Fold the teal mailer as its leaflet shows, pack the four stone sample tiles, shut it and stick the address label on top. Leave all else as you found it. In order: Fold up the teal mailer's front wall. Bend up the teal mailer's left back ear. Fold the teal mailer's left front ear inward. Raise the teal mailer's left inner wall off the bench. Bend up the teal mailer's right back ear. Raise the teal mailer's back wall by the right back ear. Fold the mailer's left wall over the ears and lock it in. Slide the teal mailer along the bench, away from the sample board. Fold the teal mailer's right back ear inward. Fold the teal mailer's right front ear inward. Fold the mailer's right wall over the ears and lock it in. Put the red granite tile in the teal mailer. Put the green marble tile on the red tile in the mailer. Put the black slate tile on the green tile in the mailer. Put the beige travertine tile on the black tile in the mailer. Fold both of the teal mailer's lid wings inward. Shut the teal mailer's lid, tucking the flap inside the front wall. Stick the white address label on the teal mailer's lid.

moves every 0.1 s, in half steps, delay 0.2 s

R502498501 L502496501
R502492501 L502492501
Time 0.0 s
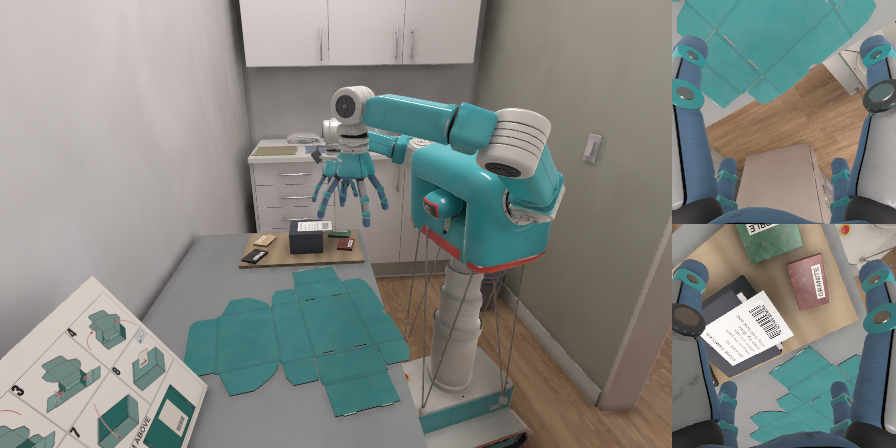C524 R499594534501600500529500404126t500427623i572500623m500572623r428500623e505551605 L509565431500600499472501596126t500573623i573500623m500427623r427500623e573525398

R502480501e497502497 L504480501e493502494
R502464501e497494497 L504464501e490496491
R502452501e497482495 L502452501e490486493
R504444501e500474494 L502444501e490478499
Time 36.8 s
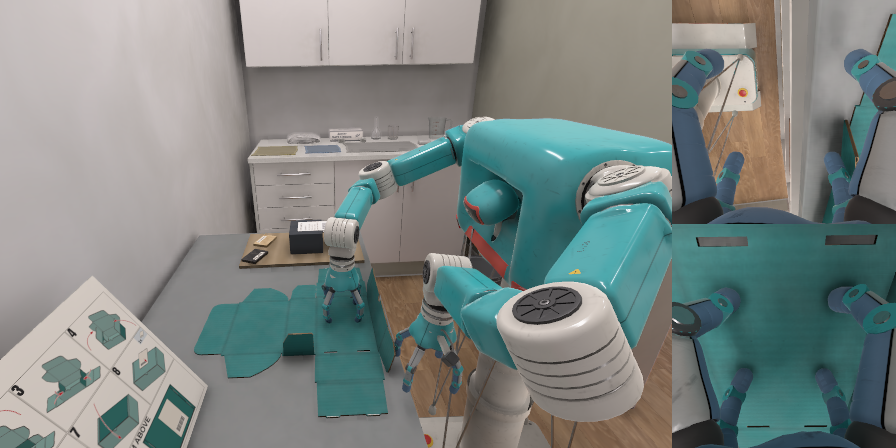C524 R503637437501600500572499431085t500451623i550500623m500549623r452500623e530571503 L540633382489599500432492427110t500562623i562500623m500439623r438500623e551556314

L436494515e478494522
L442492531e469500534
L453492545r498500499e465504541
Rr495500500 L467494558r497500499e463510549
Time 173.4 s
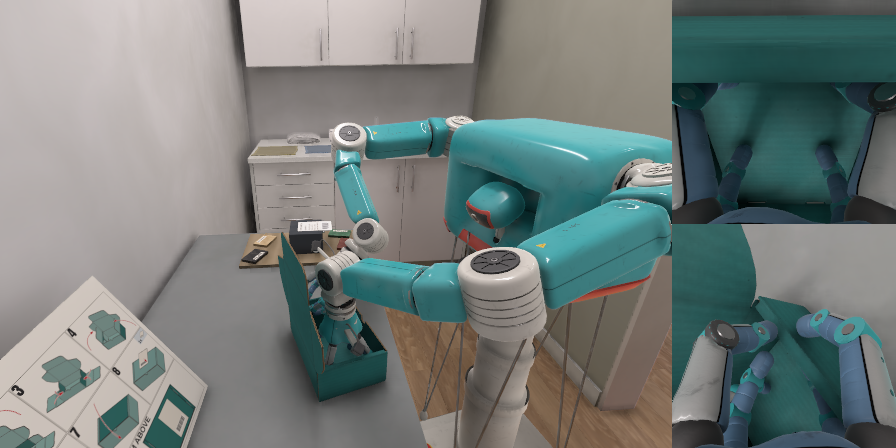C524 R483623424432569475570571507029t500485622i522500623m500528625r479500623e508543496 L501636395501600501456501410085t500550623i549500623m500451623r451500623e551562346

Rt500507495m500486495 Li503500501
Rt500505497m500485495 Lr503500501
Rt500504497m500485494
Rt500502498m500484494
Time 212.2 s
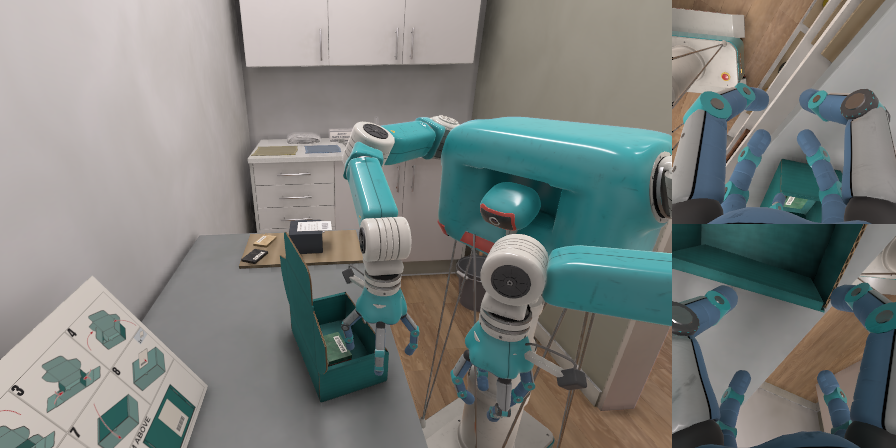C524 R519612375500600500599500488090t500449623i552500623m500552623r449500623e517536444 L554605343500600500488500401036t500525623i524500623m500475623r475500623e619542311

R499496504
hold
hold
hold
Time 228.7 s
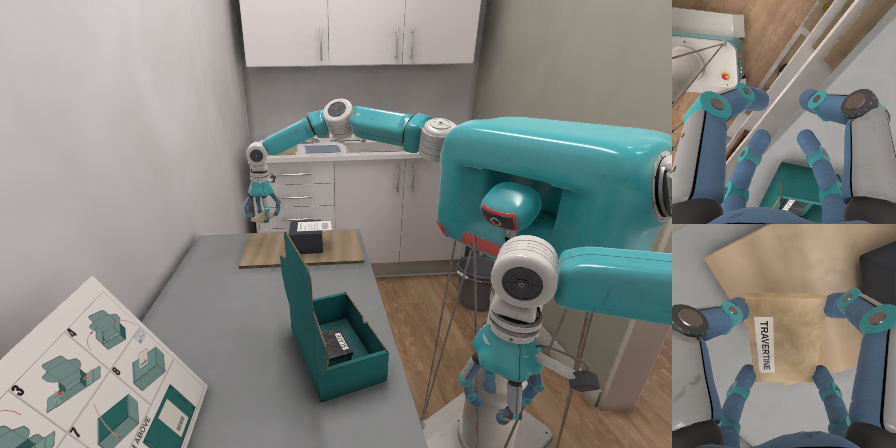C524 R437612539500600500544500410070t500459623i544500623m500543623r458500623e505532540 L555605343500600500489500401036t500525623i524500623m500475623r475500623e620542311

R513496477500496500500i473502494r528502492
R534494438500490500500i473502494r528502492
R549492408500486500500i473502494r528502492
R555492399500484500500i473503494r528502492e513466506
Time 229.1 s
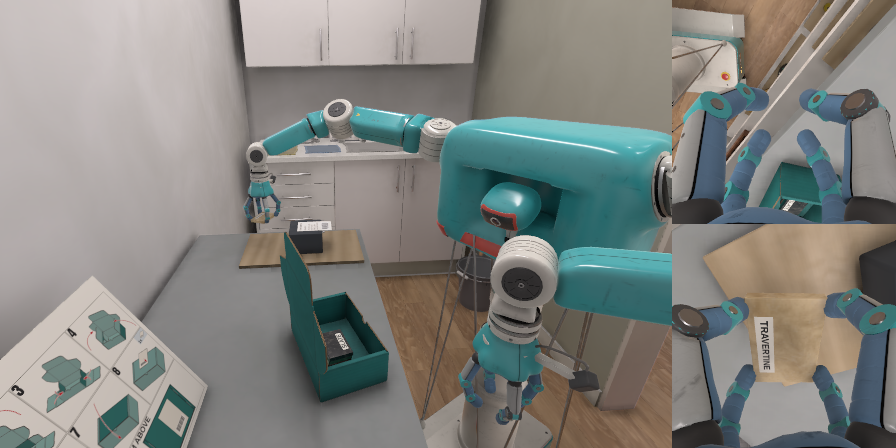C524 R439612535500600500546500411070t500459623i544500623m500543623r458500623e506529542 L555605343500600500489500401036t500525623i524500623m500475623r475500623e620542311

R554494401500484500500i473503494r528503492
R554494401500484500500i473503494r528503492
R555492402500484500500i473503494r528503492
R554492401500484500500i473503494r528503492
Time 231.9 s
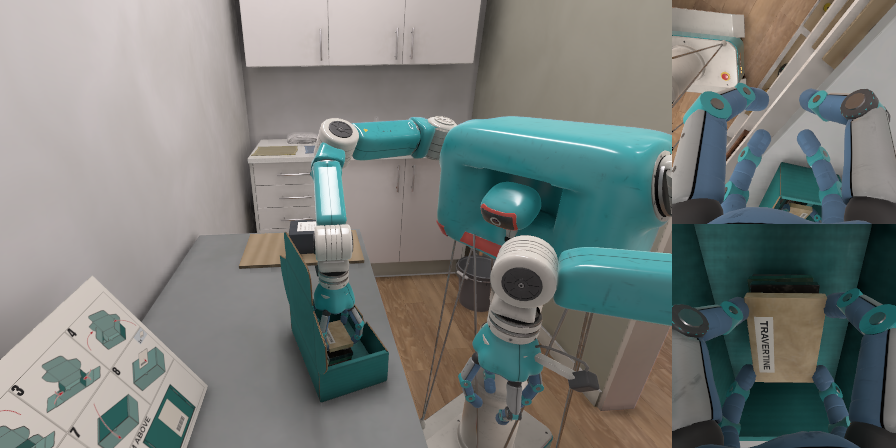C524 R498628403500600500591500458070t500459623i544500623m500543623r458500623e500538466 L555605343500600500489500401036t500525623i524500623m500475623r475500623e620542311

Rt500509498i486503498m500485498r515503497
R502494501t500501500i500500501m500500501r501500500
Rt500499500i501500500m500501500r499500500
R502494501t500497500i502500500m500502500r498500500
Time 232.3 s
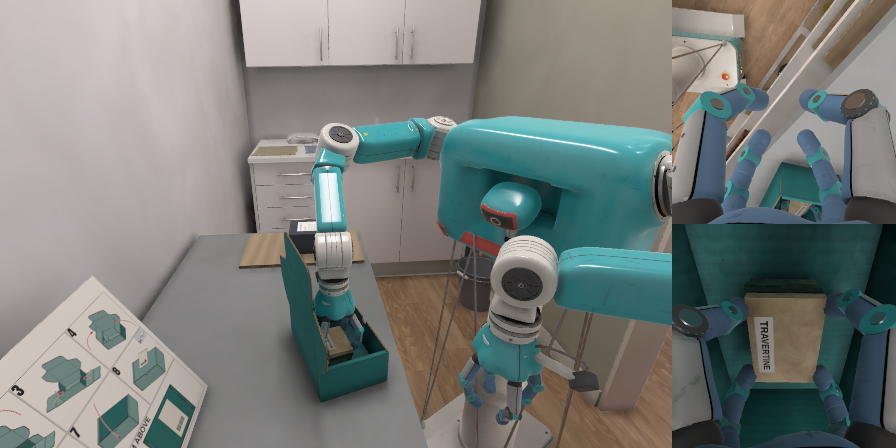C524 R498630403500600500591500458071t500459623i545500623m500543623r458500623e501539466 L555605343500600500489500401036t500525623i524500623m500475623r475500623e620542311

R502494501t500497500i503500500m500503500r497500500
R502492501t500491500i507500500m500507500r492500500
Rt500491500i508500500m500508500r492500500
Rt500494500i504500500m500504500r495500500
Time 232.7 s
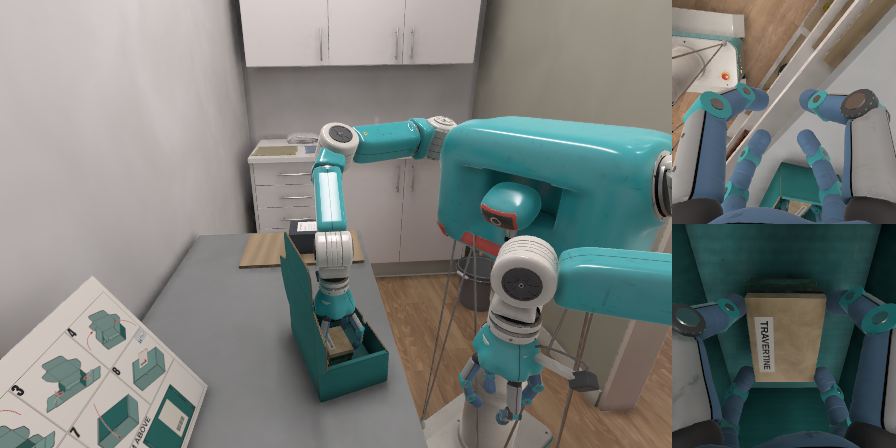C524 R498630403500600500591500458078t500455623i548500623m500547624r455500623e500539466 L555605343500600500489500401036t500525623i524500623m500475623r475500623e620542311

Rt500499500i499500500
Ri498500500
Rm500499500
R502472501500498500500
R502428501e499452509
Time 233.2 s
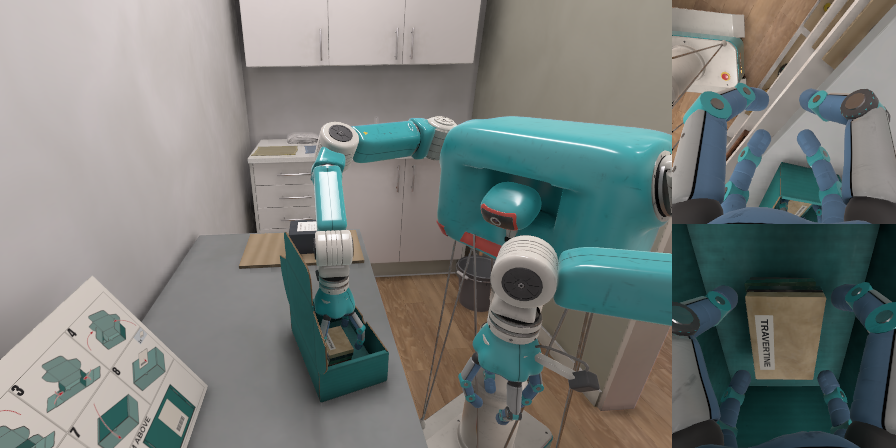C524 R498629403500600500591500458090t500449623i552500623m500552624r449500623e500539466 L555605343500600500489500401036t500525623i524500623m500475623r475500623e620542311

R516404506500496500500t500508500i492500500m500493500r508500500
R541414515500490500500t500511500i488500500m500489500r512500500
R552436523500484500500i488500500m500489500r512500500
R548458529502480501500t500508500i488500500m500489500r512500500
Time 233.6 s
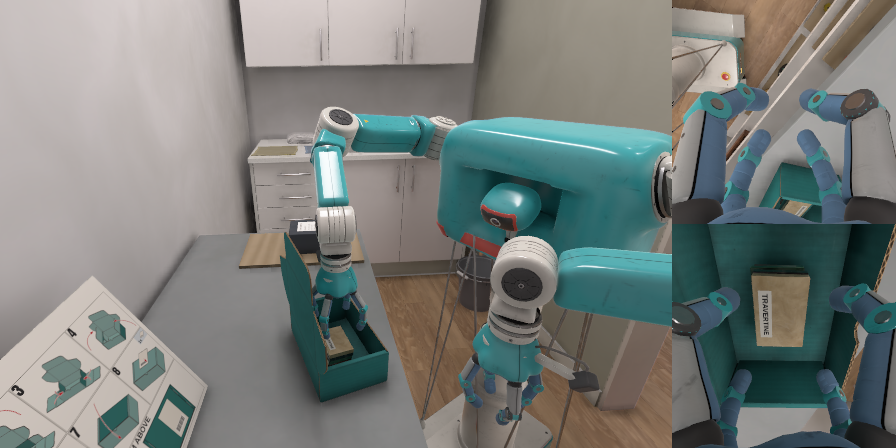C524 R502613404500600500592500461079t500455623i546500623m500547624r454500623e500527470 L555605343500600500489500401036t500525623i524500623m500475623r475500623e620542311

R519472529500478500500t500511500i488500500m500488500r512500500
R474478528500478500500t500512500i488500500m500487500r512500500
R456484523500482500500t500512500i489500500m500487500r511500500
R475492512t500505499i492500498m500492498r508500498
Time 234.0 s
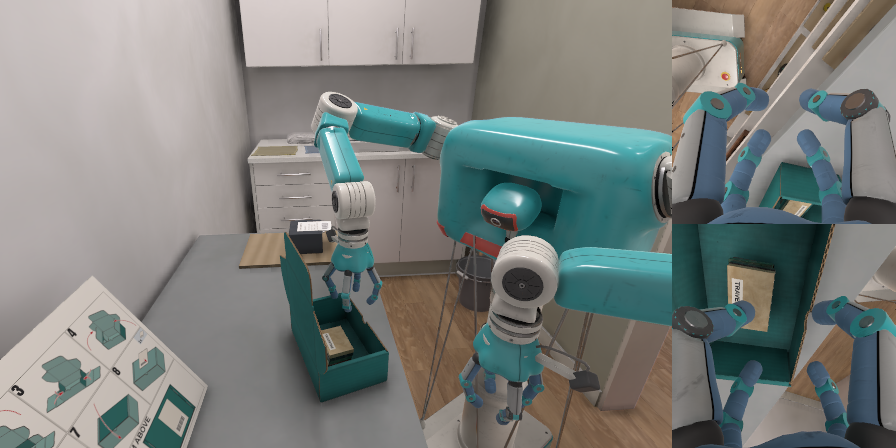C524 R505606410500600500597500476053t500467623i533500623m500534624r468500623e499522476 L555605343500600500489500401036t500525623i524500623m500475623r475500623e620542311

Rt500503500i497500500m500496500r503500500
R503496499t500505499i493500498m500492498r507500498
Rt500511496i486500495m500485494r514500495e502494497
Rt500502499i497500499m500497499r502500499
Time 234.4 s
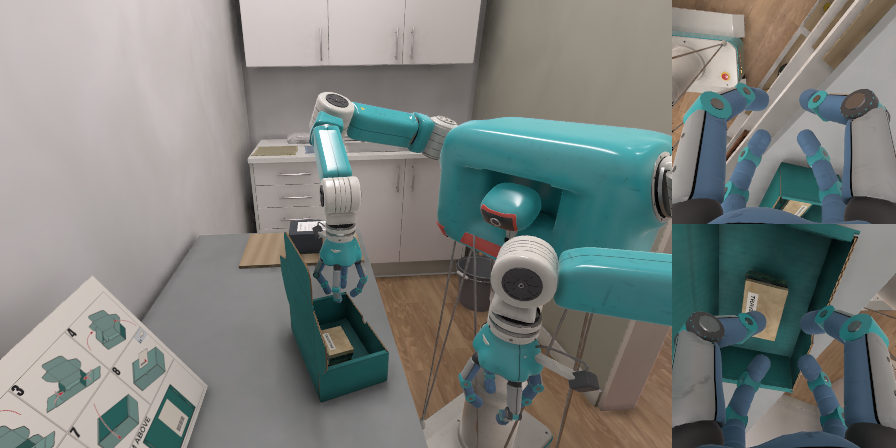C524 R502605412500600500598500480037t500474623i525500623m500525623r475500623e498522478 L555605343500600500489500401036t500525623i524500623m500475623r475500623e620542311

Rt500498501i504500502m500504502r496500502
hold
hold
hold
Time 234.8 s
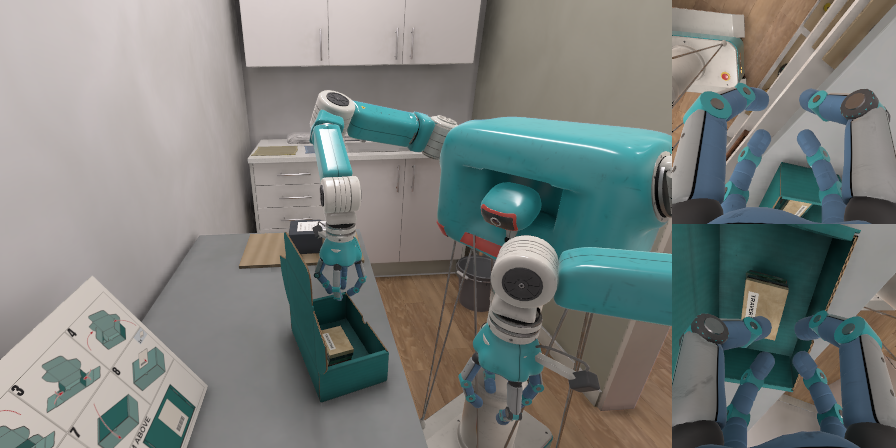C524 R501605411500600500598500480033t500476623i523500623m500522623r477500623e498522478 L555605343500600500489500401036t500525623i524500623m500475623r475500623e620542311

R501498503m500501500
hold
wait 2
B500500495
B501500482
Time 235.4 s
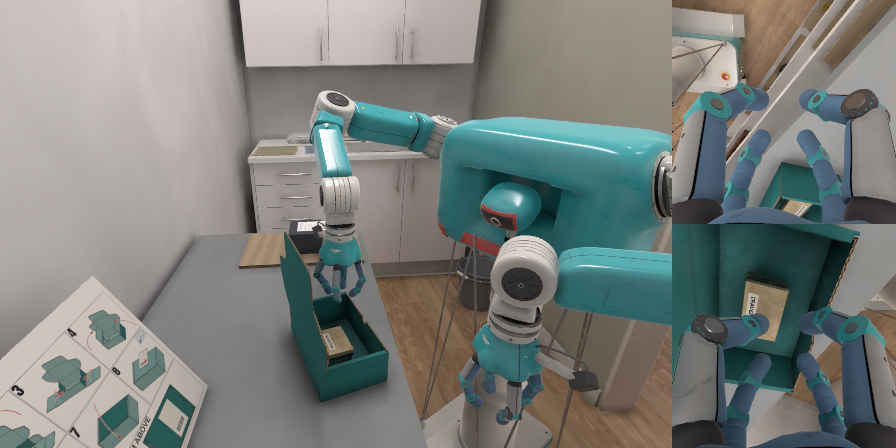C524 R501605412500600500598500480035t500476623i525500623m500524623r476500623e498522478 L555605343500600500489500401036t500525623i524500623m500475623r475500623e620542311

B503500463
R502498504 L500498504 B504499449
L496498502 B505497443
R499498502 B505495445
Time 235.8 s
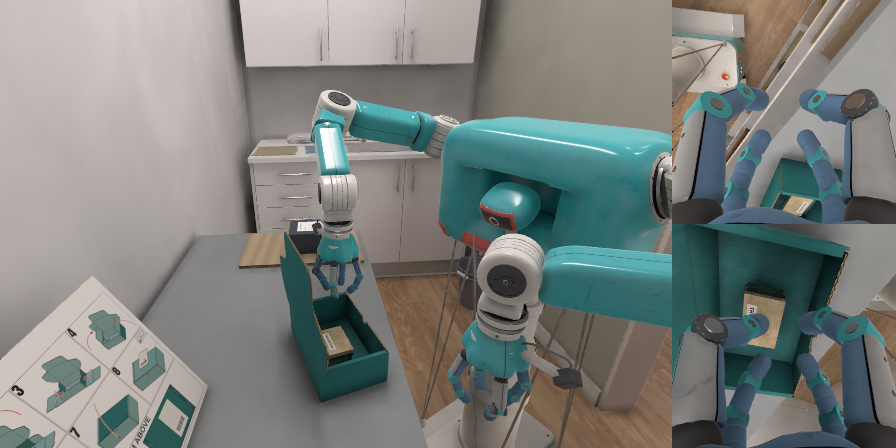C524 R499605419500600500596500473035t500476623i525500623m500524623r475500623e501522488 L548605347500600500482500402036t500525623i524500623m500475623r475500623e607542310

B504493456
B502491474
R503498499 L504498500
R503496497 L507496498
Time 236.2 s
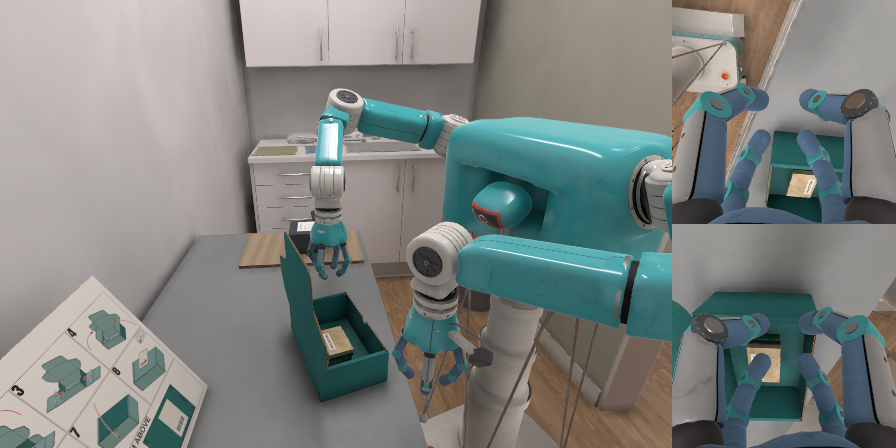C524 R495605436500600500591500458035t500476623i525500623m500524623r475500623e507521502 L531605357500600500467500406036t500525623i524500623m500475623r475500623e587542311

L504496500
hold
hold
hold
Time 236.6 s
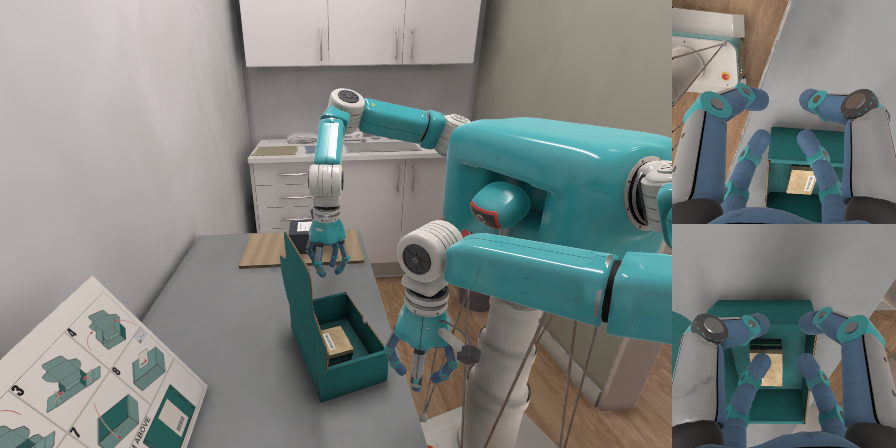C524 R494605436500600500591500458035t500476623i525500623m500524623r475500623e506522501 L530605356500600500466500406036t500525623i524500623m500475623r475500623e586542310

hold
R497486501 L492488510499516502500 B500500500
R492476504498500499500 L481478516501532503500
R488472504 L473474520501540503500
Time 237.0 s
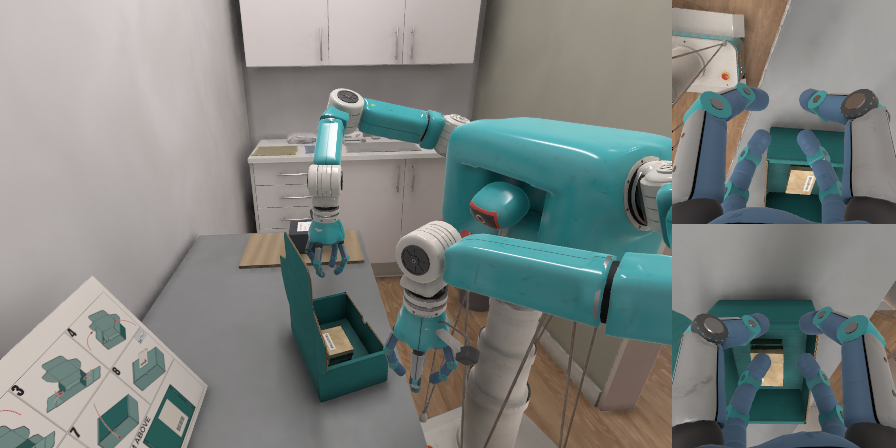C524 R494605436500600500591500458035t500476623i525500623m500524623r475500623e506521501 L530605356500600500465500406036t500525623i524500623m500475623r475500623e585542311

R493470506498500499500 L477472521501540503500
R495466507498500499500 L479472522501538503500
R492472505496500499500 L475476521501538503500
R488474504 L473476520501540503500
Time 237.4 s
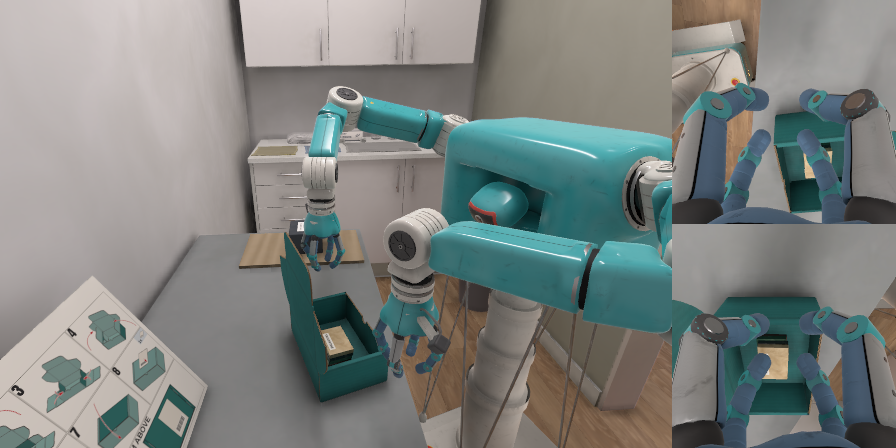C524 R492599436500600498591499458035t500476623i525500623m500524623r475500623e506519504 L525600361498600501440499420036t500525623i524500623m500475623r475500623e581540314

R490472505498500499500 L475474521501540503500
R490472503498500499500 L479474522501538503500
R489476502 L478474520501538503500
R485480501498500499500 L475476516501538503500
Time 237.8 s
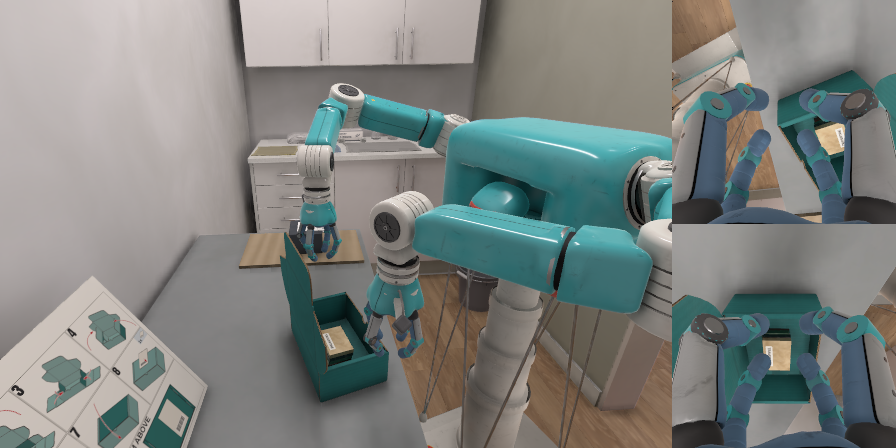C524 R489594437501600496591497458035t500476623i525500623m500524623r475500623e507518506 L519595365497600502419499441036t500525623i524500623m500475623r475500623e577539318

R482482497 L475478514501538503500
R481486495498500499500 L477480511501536503500
R481488495498500499500e501498492 L475480504500536504500
R479490494498500499500 L473484498500536504500
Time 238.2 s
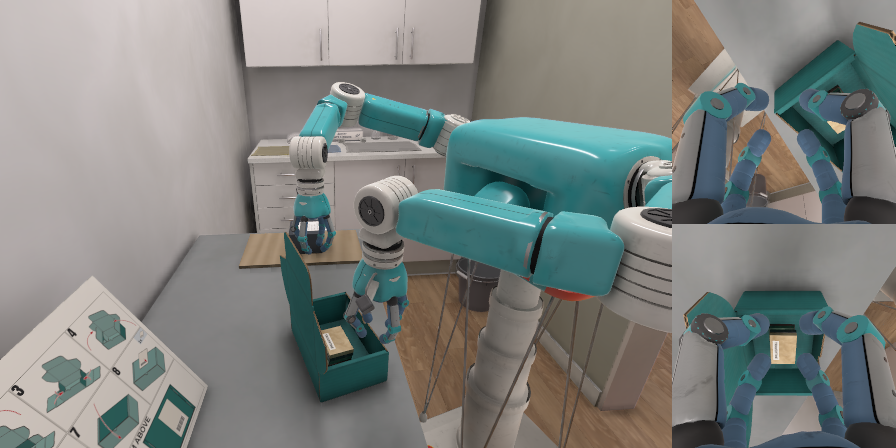C524 R485590437502600495591496458035t500476623i525500623m500524623r475500623e507518506 L513591369497600504406498466036t500525623i524500623m500475623r475500623e573538322

R477490494496500499500 L472486494501534503500
R475492493 L474488490501534503500
R475492493 L473488488501534503500
R477490492497500501500 L473490486501534503500
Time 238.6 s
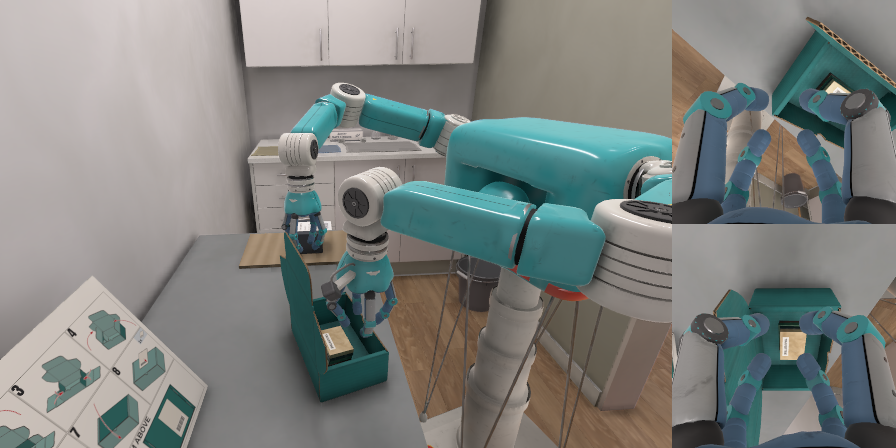C524 R480589435503600493591494458035t500476623i525500623m500524623r475500623e507519504 L507588368496600506400496492036t500525623i524500623m500475623r475500623e570537325

R477490492 L473490486501534503500
R476490495498500499500 L471490485501534503500
R474492495496500499500 L471490485501534503500
R475492493 L471490487501534503500
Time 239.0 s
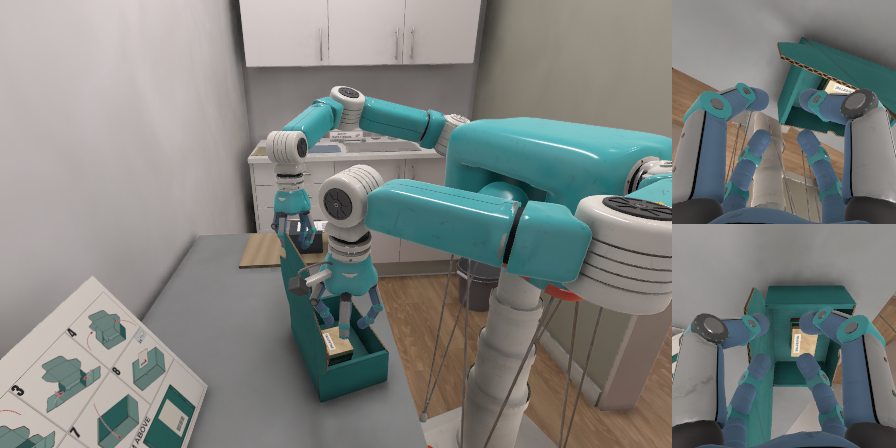C524 R474587434503600492590494458035t500476623i525500623m500524623r475500623e507520501 L501586365496600508402495518036t500525623i524500623m500475623r475500623e568537328

R477492494 L473490488501532503500
R487492495 L486492493499520502500
hold
hold
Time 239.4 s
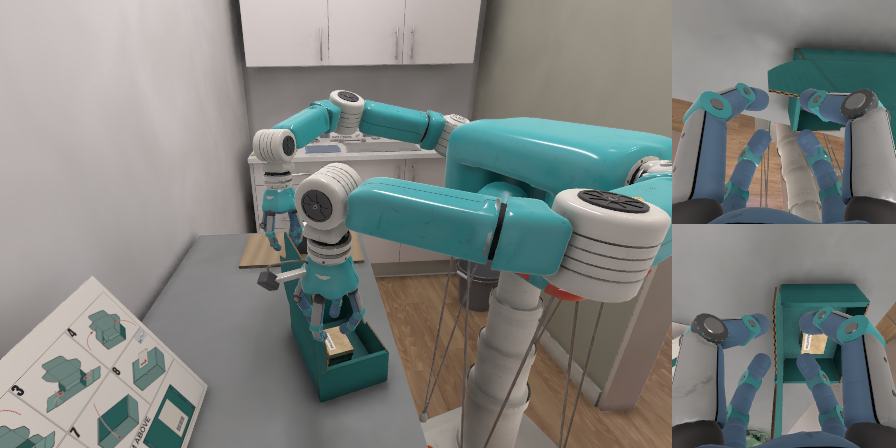C524 R469586432504599490590493458035t500476623i525500623m500524623r475500623e506522497 L494585362497599510409493540036t500525623i524500623m500475623r475500623e565537332

hold
R503520499500496500500t500504500i495500500m500495500r505500500e500506496 L500520504499502502500t500496500i495500500m500504500r504500500
R501542496499494502500 L498542506499504502500m500505500r505500500
R501552496t500505500i494500500m500495500r505500500 L500552504t500495500i495500500m500505500r505500500
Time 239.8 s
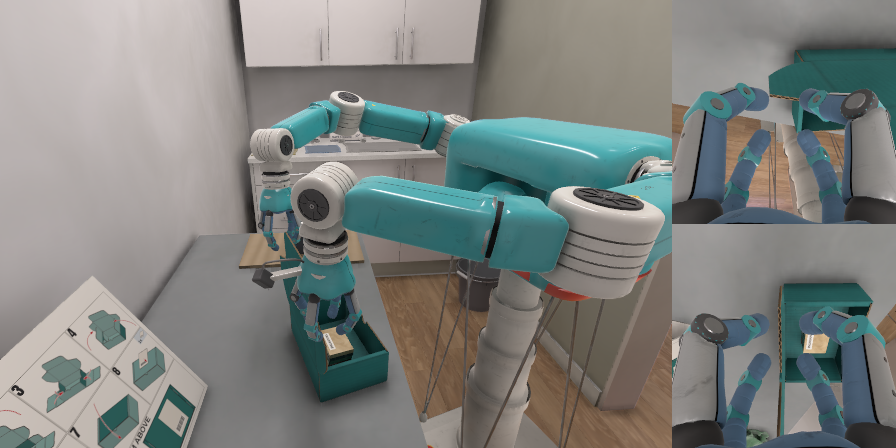C524 R469587432503599490591493458035t500476623i525500623m500524623r476500623e506523497 L494585362497599510409493541036t500525623i524500623m500475623r475500623e565538332

R503546497t500503499i495500498m500495498r505500498 L501546503t500498500i497500499m500503499r503500499
R503526499t500507497i488500495m500488495r512500495 L501528503t500493497i489500495m500511495r511500495
R503506499t500501500i499500500m500499500r501500500 Lt500498499i496500498m500504498r504500498
R502498501t500499501m500502501 Lt500494498i491500497m500509497r509500497
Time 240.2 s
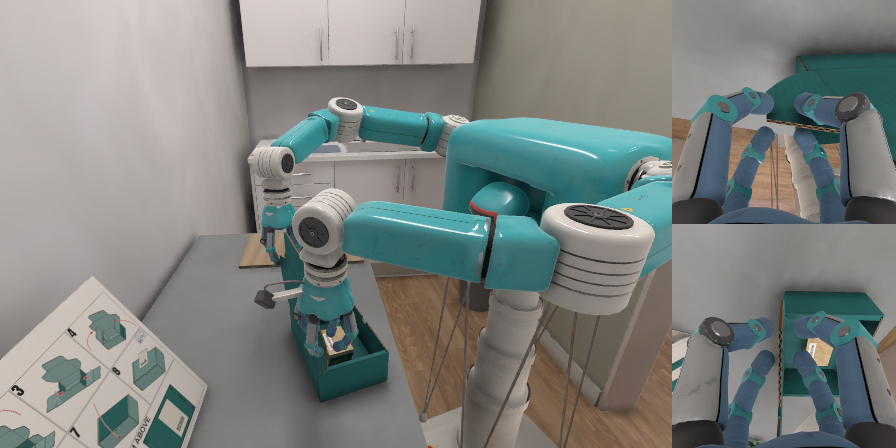C524 R469597431503599490592493461024t500481622i518500623m500518623r482500623e505528496 L494596363496599510410493543026t500520623i519500623m500480623r480500623e564543333

Rt500500502i501500502m500501502r499500502 Lt500501502i502500503m500498503r498500503
Rt500503501i497500501m500498501r503500501 Lt500499502i500500503m500500503r499500503
Rt500504500 Lt500499502i500500503m500500503r500500503
Rt500505500i495500500m500496500r505500500 Lt500496501i496500501m500504501r503500501
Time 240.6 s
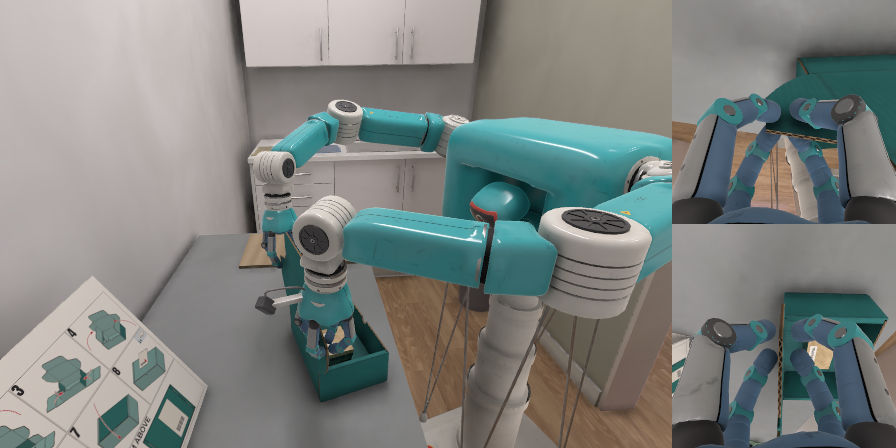C524 R469598431503599490592493460020t500483623i516500623m500516623r483500623e505528496 L494596363496599510410493543016t500516622i514500622m500486622r486500622e564543333

Rt500505500i495500500m500495500r505500500 Lt500495500i494500500m500505500r505500500
Rt500505500i495500500m500495500r505500500 Lt500494499i493500499m500506499r506500499
Rt500505500i495500500m500495500r506500500 Lt500494499i493500499m500506499r506500499
Rt500505500m500495500r502500500 Lt500495500i498500499m500501500r506500500
